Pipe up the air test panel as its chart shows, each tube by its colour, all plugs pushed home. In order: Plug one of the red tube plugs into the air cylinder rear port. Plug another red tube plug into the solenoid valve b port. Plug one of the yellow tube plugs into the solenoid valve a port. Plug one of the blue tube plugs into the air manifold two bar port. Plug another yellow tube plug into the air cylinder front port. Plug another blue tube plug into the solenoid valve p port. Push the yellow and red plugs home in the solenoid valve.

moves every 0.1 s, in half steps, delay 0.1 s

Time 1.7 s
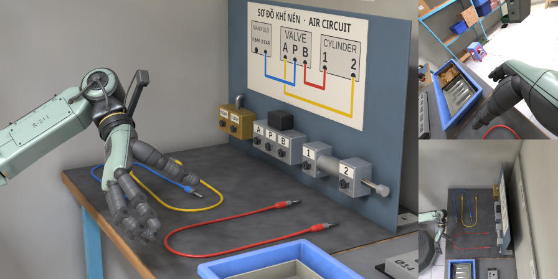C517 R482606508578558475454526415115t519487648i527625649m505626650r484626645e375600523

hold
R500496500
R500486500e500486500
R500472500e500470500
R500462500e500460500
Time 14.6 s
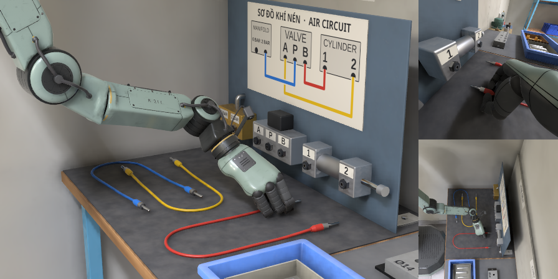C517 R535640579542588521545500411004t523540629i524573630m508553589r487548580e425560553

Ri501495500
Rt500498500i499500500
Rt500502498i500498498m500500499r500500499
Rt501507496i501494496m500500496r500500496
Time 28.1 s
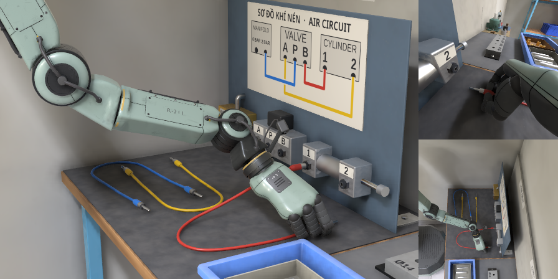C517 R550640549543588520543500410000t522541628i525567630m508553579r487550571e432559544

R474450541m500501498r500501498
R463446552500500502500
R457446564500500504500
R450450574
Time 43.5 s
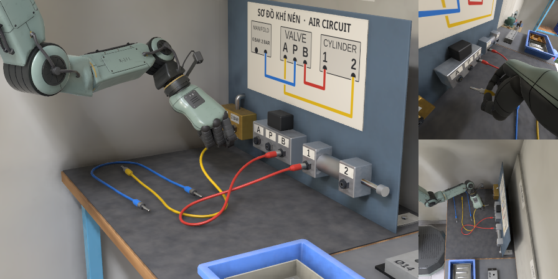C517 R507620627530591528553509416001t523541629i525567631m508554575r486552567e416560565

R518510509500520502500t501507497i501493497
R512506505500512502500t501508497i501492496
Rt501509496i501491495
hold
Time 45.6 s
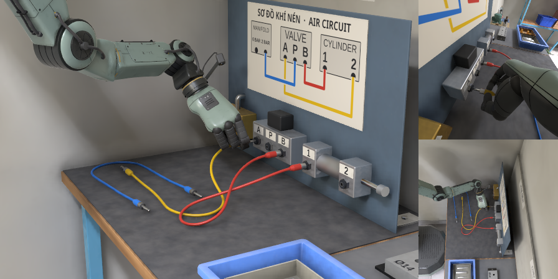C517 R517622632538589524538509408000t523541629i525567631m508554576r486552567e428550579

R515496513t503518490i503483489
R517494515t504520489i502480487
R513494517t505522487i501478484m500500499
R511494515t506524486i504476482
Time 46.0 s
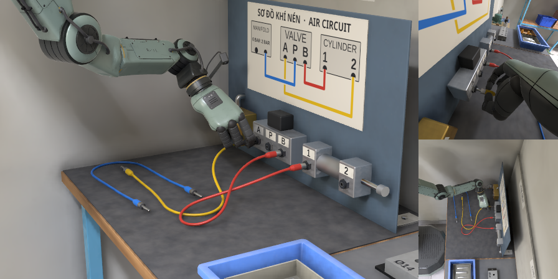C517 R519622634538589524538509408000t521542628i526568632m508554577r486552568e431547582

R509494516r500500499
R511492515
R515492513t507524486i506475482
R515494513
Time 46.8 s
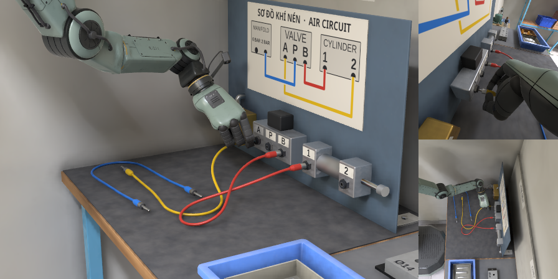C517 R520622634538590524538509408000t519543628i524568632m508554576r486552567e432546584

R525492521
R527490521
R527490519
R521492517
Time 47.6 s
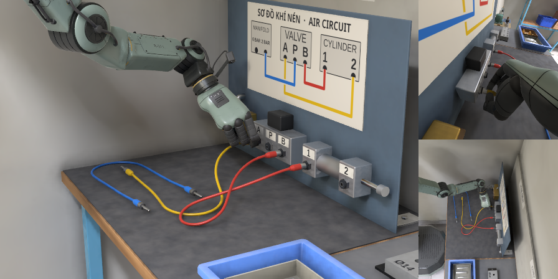C517 R522622635538589524538509408000t518544628i524568632m508554576r486552567e434544585

R498502498
hold
Rt506522487i506477484
hold
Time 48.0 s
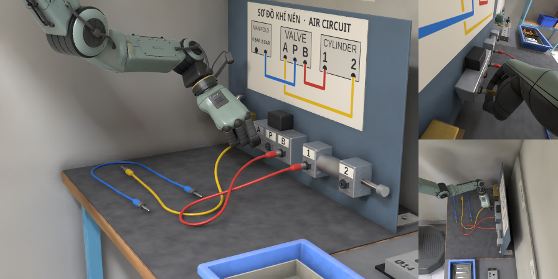C517 R522622635538589524538509408000t520543628i524568632m508554576r486552567e433545584

Rt506523485i506475482
R500500498
hold
R500498498e496516498
Re494532494
Re494540494
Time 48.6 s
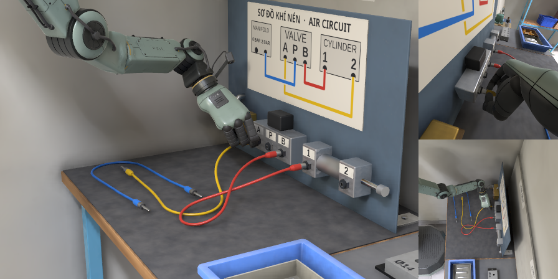C517 R522622635538589524538509408000t520543628i524568632m508554576r486552567e433546584

Re494540494
Re494542494
Re496542496
R500500500e496536498
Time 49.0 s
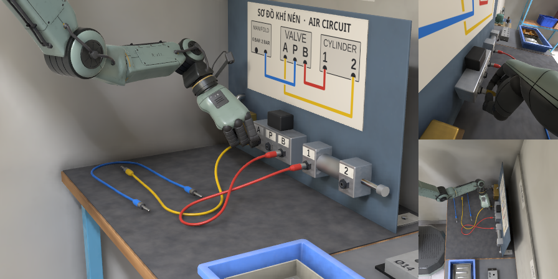C517 R522622635537590524538509408000t520543628i524568632m508554576r486552567e432555582

Re498530498
Re498522500
hold
hold
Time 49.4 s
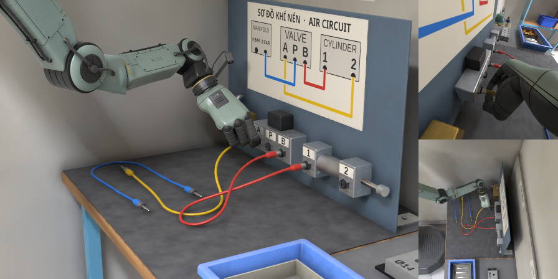C517 R522622635538589524538509408000t520543628i524568632m508554576r486552567e431562582

hold
hold
R500500498t504520489i504480487
R500500498498502500500t502508496i502492495
Rt500499500i499500500
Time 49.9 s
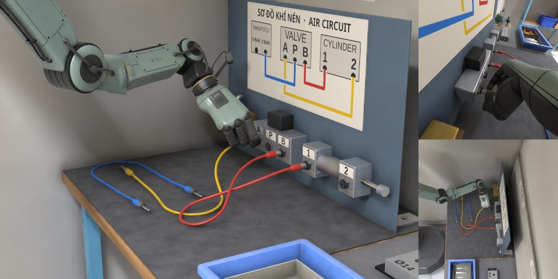C517 R522622635538589524538509408000t520543628i525568632m508554576r486552567e431562582

R500496498i499501500
R492482496t500499500
R481470489t500499500i500501500
R459468478500508498500t501497500i500503500m500500501r500499501
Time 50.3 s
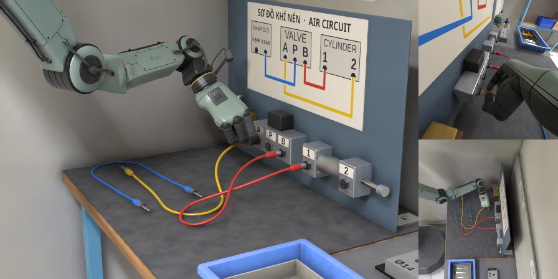C517 R521619634538590523537508408001t520541628i524569632m508554576r486552567e431563581

R440476467502516496500t501494500i499507499m500499506r500498506
R424490458502522494500t502494501i499507499m500499507r500499507
R416498452502528494500t501497500m500500507r500499507
R414504452502530494500t501500500m500500507r500499506
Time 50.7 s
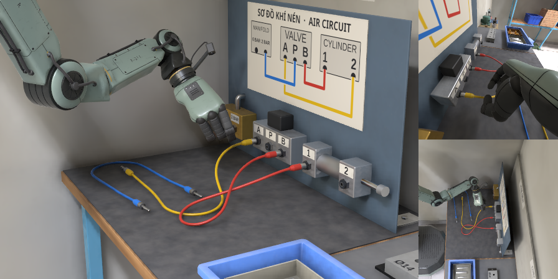C517 R507615626544588519525509404010t521535629i523576631m508553582r487550573e422569575

R416508452500530494500t501500500m500500506r500499505
R418518452500530494500
R420532454502530494500t500499500i500501499
R430550460502530494500t500499500m499500501
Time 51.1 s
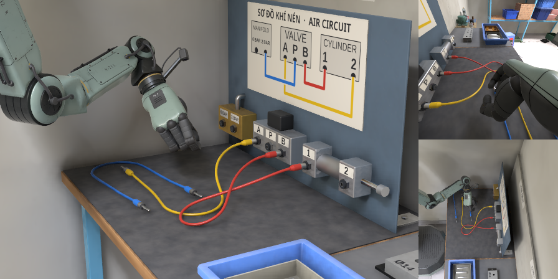C517 R489617615551585510504510401010t522536629i523577631m508553589r487549579e413575567

R442558467500528494500t500499500
R457552476498522496500i500501500m500500501
R473538485500514498500
R486520493500508500500
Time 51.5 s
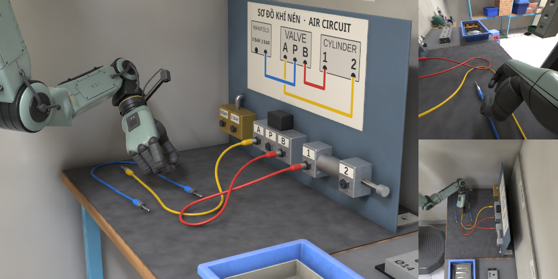C517 R478628608557582501486511402012t522535629i523578630m508553590r487549579e407577562

hold
hold
hold
R512508497498504506500t500497500i499503500
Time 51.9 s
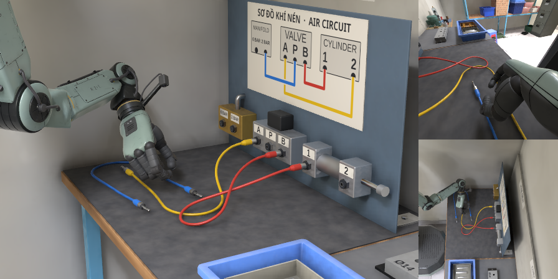C517 R477630607557582499484511402012t522535629i523579630m508553590r487549579e407577562

R524518491493508512500
R533526488491510516500i500502500
R535530488491510516500
R527528489493508512500
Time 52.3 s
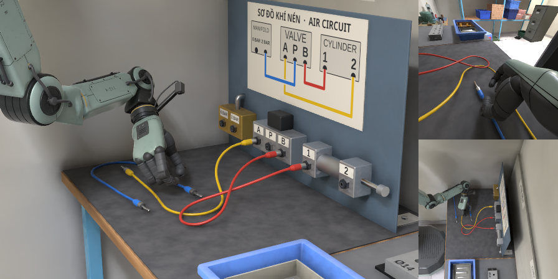C517 R482635605549587492477504403016t522532628i523581630m508553590r487549579e412575567

R518524493496504506500t500501500i500499500
R516520501t500502499i500498499m500500499
R520514509t500501500i500499500m499500500
R527506513t500499500
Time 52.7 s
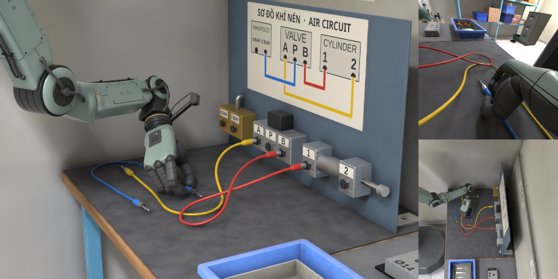C517 R486640604545589488474500403014t522533628i523580630m508553589r487549579e418572572

R529500515t500502499i500497499m500500499
R517500511t501507498i501493498m501500496r500500496
Rt500500501i500499501m501500500r500500501
Rt500499501i500500501m500500502
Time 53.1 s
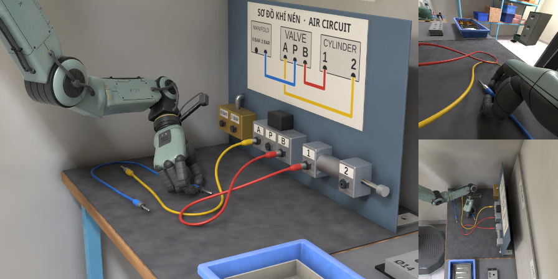C517 R491641606545589488474500403008t523537627i524576629m508553587r487549577e422568576

Rt500502500i500498500m500500499r500500499
Rt500501500i500497500m500500501r500500501
Rt500504501i501496501
Rt500503501i501496501
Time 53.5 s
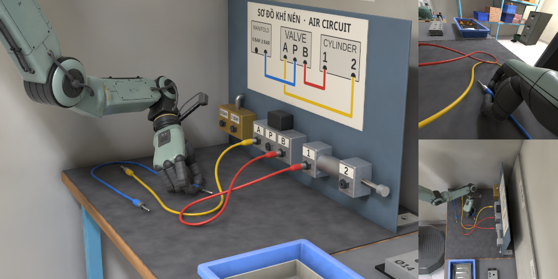C517 R491640606545589488474500403008t522537628i524575630m508552588r487549579e422568576

Ri501495500
Rt500500499i500498498
Rt500503497i500496497m500500497r500500497
Rt501507496i501493496m500499496r500500496
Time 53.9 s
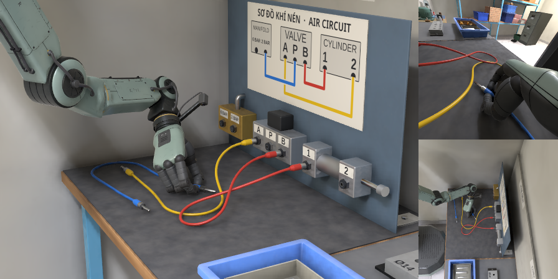C517 R491640607545589488474500403004t522538629i524571630m508552589r487549580e422568576

Rt501508496
Rt501507498i501494498m500500496r500500497
Ri501494498m500500496r500500497
Rt501507498i501493497m500500496r500500497
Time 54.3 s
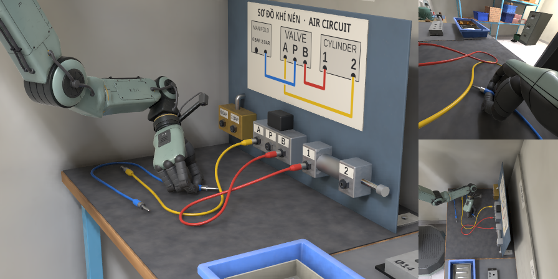C517 R491640607545589488474500403000t522542627i525569630m508552584r487549575e422568576

Rt501508498i502492497m500500496r500500497
R498500502t501508497m500500496r500501497
R486496503504492500500t501509497i501491496m500500496r500501497
R472490507506484498500i501490495m500501497r500501497
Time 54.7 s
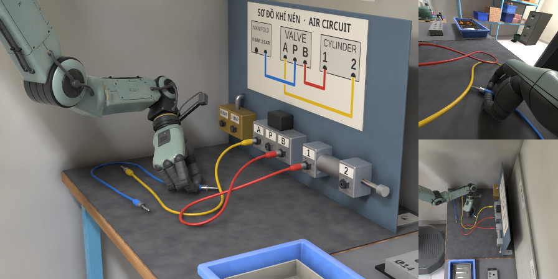C517 R490640607545589489475501403000t522542628i525568631m508552579r487549571e422568576

R467476512508478494500t501510496r500501497
R475460523510474495500t502510496m500502499r500501498
R490450536510472497500
R503444550510470500500
